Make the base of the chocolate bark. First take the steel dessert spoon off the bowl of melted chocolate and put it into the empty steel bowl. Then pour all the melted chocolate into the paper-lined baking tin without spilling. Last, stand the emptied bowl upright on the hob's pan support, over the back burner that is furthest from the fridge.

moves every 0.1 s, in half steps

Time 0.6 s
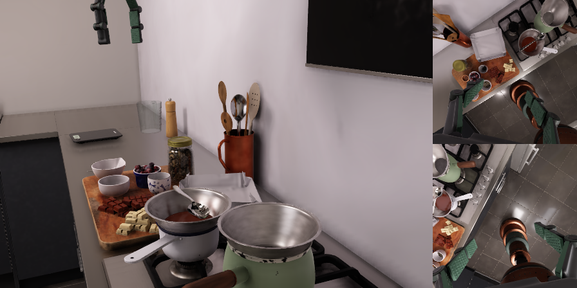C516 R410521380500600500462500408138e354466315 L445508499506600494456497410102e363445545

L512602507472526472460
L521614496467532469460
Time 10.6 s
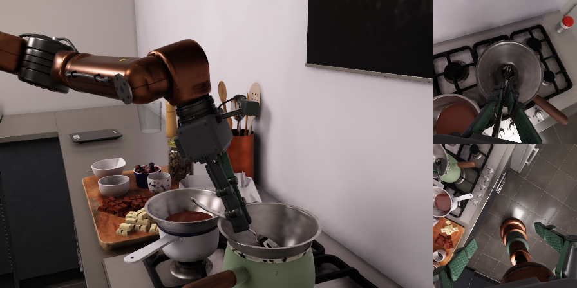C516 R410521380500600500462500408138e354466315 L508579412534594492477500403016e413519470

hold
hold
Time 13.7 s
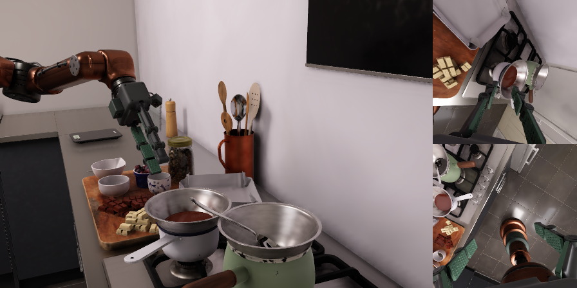C516 R410521380500600500462500408138e354466315 L465572471541573445543431442039e361537551

L504512493
L505526487
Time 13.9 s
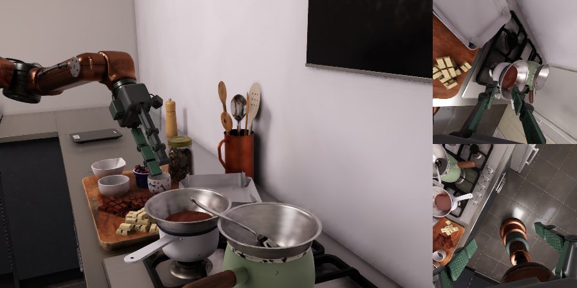C516 R410521380500600500462500408138e354466315 L466573470541573445544432442039e362537551

L508534482502500501500
L511542476
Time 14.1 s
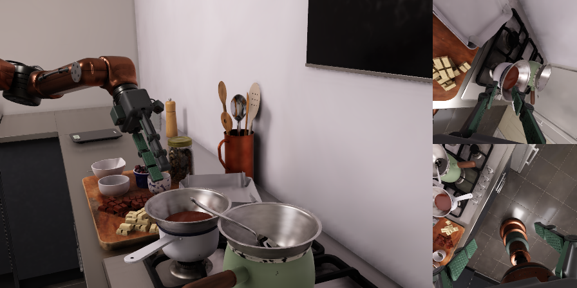C516 R410521380500600500462500408138e354466315 L467576468541573446544432441039e362539549

L514544476
L514542476
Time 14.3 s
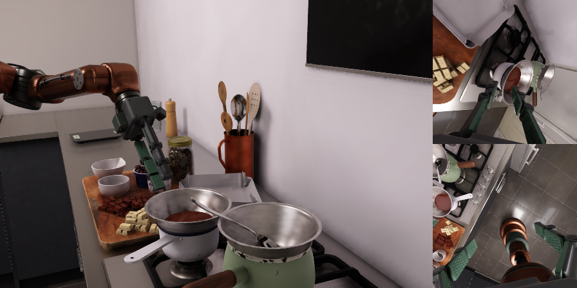C516 R410521380500600500462500408138e354466315 L468580466541573446544432441039e364541547

L515536478500498500500
L512530479
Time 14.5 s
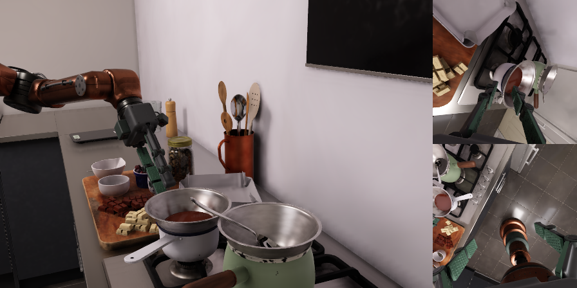C516 R410521380500600500462500408138e354466315 L469584464541574446544432441039e365543545

L512522484
L508514486
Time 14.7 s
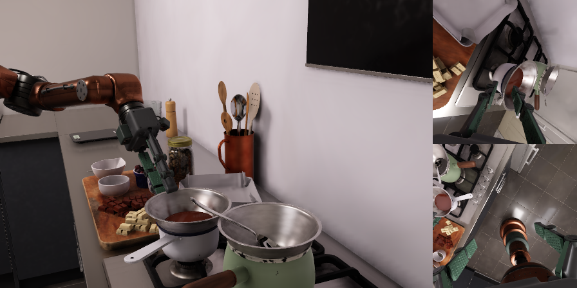C516 R410521380500600500462500408138e354466315 L471586463541574446544432441039e366545543

L505510491
hold
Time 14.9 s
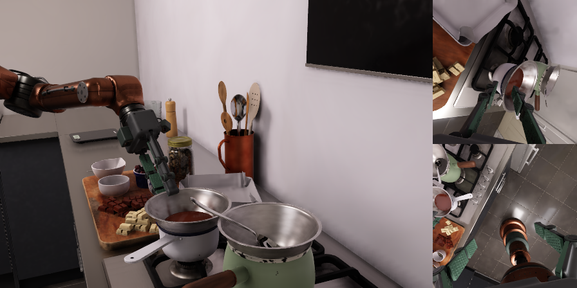C516 R410521380500600500462500408138e354466315 L471586462541574446544432441039e366546542

hold
hold
L500498500500500500461
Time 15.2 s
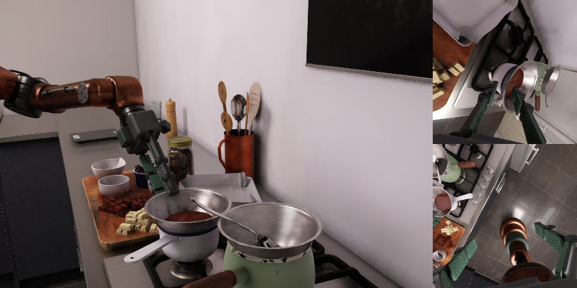C516 R410521380500600500462500408138e354466315 L471587462541574446544432441039e366546542

hold
hold
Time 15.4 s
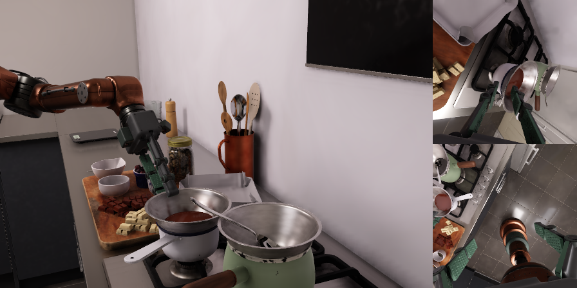C516 R410521380500600500462500408138e354466315 L471587462541574446544432441031e366546542

hold
hold
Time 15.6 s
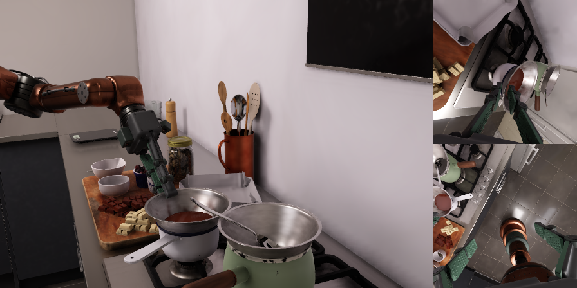C516 R410521380500600500462500408138e354466315 L471587462541574446544432441015e366546542

L498500499
hold
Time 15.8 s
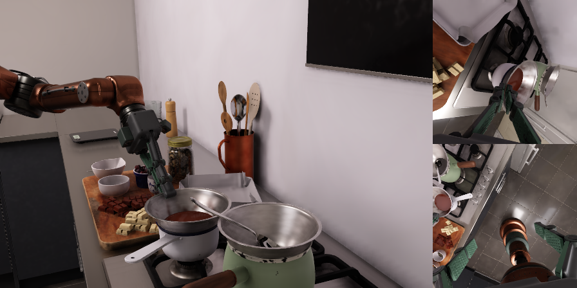C516 R410521380500600500462500408138e354466315 L471586462541573446544432441006e366546542

hold
hold
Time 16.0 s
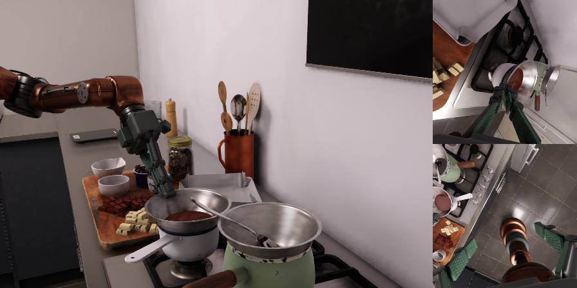C516 R410521380500600500462500408138e354466315 L471586462541573446544432441005e366546542

hold
L499498502
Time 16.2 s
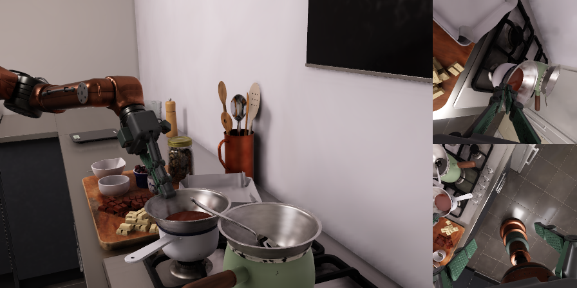C516 R410521380500600500462500408138e354466315 L471587462541574446544432441005e366546542

L499494502
L500484504
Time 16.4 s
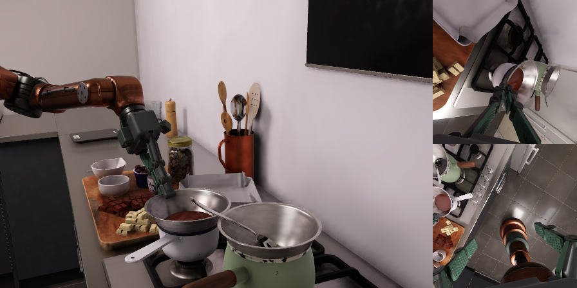C516 R410521380500600500462500408138e354466315 L471587462541574446545432441005e367546542

L501472505
L502458508
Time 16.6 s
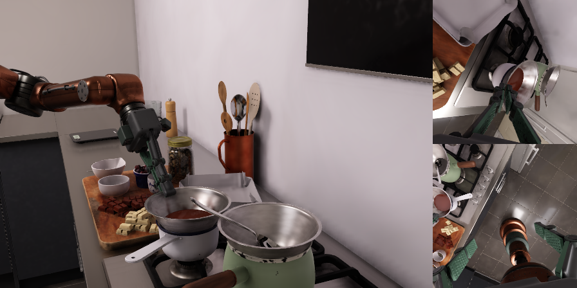C516 R410521380500600500462500408138e354466315 L471586462541574447545433441005e367545542

L503448511
L501442514
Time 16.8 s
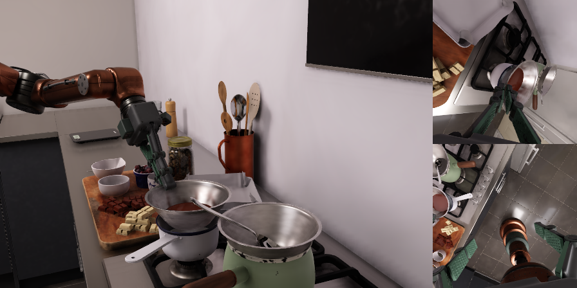C516 R410521380500600500462500408138e354466315 L471581463541574447545433441005e367543544

L503440515
L501450514
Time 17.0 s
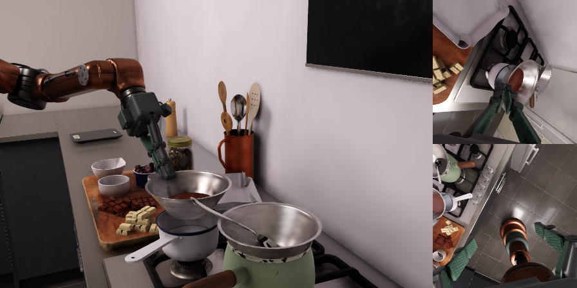C516 R410521380500600500462500408138e354466315 L472576465541574447545433441005e368540545

L503462511
L501476505
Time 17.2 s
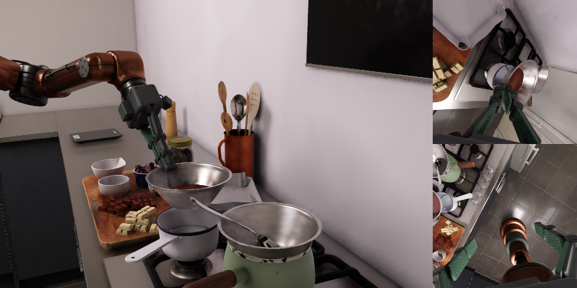C516 R410521380500600500462500408138e354466315 L472572466541574447545433441005e368538546

hold
hold
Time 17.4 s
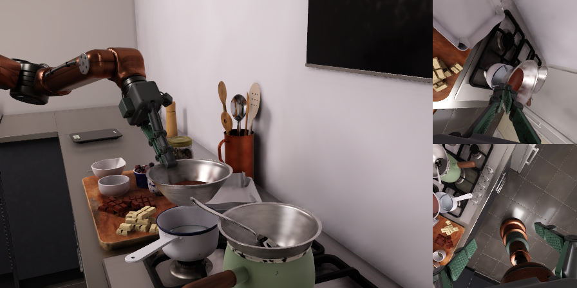C516 R410521380500600500462500408138e354466315 L472571466541574446545433441005e369538546

hold
L497498510496498500500
